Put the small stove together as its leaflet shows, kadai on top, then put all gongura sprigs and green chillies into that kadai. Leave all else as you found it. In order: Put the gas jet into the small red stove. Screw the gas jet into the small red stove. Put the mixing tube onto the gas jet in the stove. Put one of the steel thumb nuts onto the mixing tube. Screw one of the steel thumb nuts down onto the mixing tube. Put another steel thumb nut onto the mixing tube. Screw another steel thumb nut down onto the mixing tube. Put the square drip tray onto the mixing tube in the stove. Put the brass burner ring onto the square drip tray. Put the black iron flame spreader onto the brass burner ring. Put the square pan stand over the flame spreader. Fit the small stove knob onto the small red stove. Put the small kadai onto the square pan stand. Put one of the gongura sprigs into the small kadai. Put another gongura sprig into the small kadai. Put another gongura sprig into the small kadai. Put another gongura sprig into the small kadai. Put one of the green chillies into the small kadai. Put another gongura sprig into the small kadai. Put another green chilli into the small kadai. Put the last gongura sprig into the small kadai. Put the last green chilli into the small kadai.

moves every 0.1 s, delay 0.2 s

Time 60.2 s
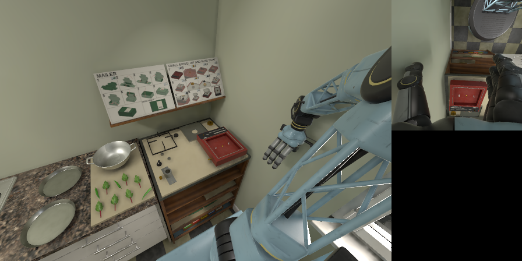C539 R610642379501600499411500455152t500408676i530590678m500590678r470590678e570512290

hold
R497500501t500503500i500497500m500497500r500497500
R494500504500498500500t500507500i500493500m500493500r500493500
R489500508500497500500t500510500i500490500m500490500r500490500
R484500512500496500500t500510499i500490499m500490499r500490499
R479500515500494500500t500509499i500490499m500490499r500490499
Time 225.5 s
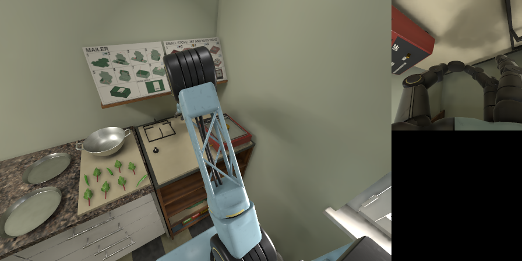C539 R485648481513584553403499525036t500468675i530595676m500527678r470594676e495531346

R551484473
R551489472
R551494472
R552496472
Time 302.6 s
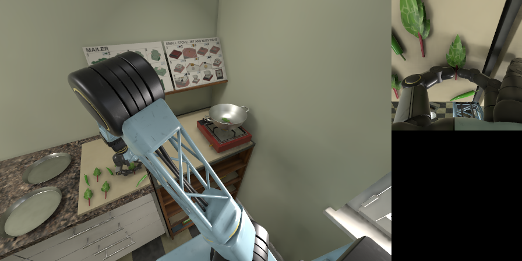C539 R411675377505600504584493553003t500484658i530621660m500510660r470625657e466528312

R502498500t500499500
R502495501t500502499i500503497m500495497r500498502
R501489500t500503498i500500499m500494496r500495504
R500485500i500498501m500493496r500495505
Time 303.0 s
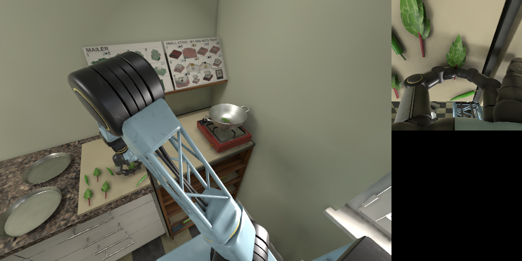C539 R411675377505600504584493553000t500486658i530621660m500507661r470625657e466528312

R500482500t500504497i500498502r500494505
R500484500t500505497i500499501m500492495r500492506
R500489500i500499500m500491495
Ri500499501r500493505
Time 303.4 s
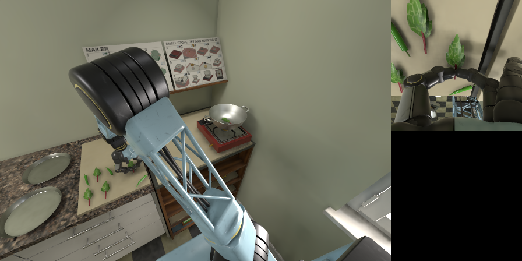C539 R411669377506600504584493553000t500486658i530615665m500507660r470619662e469526310

Rt500506496i500497502m500490494r500493505
Rt500507496i500494504m500489494r500493505
R501498501
R508490504500500499500i500494504m500488493r500496502
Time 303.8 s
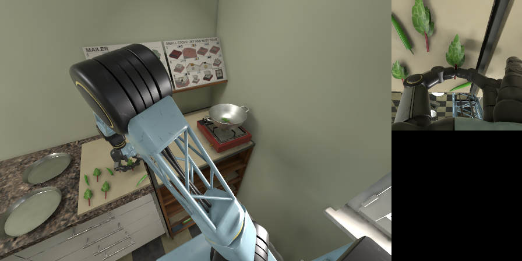C539 R411666377506600504584493553000t500486658i530614666m500507660r470611668e470525309

R517480509501500498500t500508496i500494504
R530468516502500497500i500495503r500497501
R540461521502500496500r500496502
R547459525502500495500t500508495r500495503
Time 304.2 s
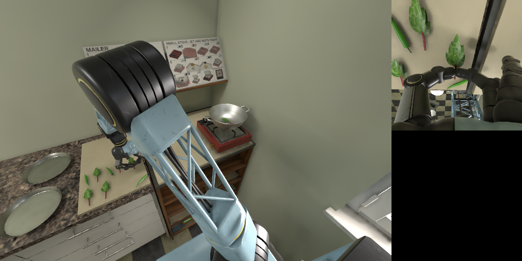C539 R415662378507600505584492553000t500486658i530606671m500506660r470604672e473523308

R551461527503500494500i500498501r500495503
R553463528504500494500
R554464528504500493500
R555465528503500493500
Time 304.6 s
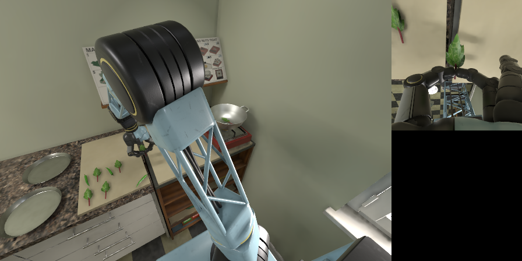C539 R433646388513599508584485553000t500486658i530602673m500506661r470599675e485517306

R554465529503500493500
R555465529504500493500
R555466529504500493500
R555468529504500494500
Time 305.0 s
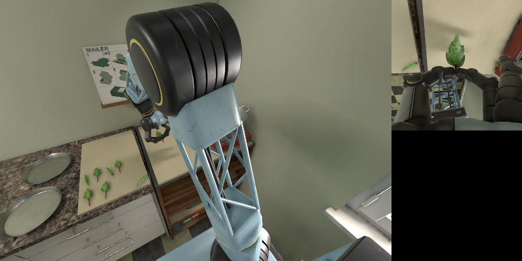C539 R456631400521597513582476552000t500486658i530601674m500506661r470597676e496512303

R557471531503500494500
R559475531503500494500
R560480532503500495500
R560485532503500496500
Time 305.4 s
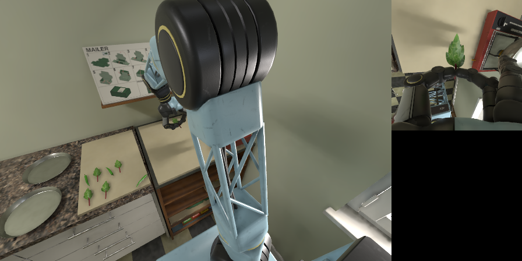C539 R479617413528594518579467551000t500486658i530601674m500506661r470597676e504510303

R561489533502500496500
R562494533502500497500
R562497533502500497500
R563499533
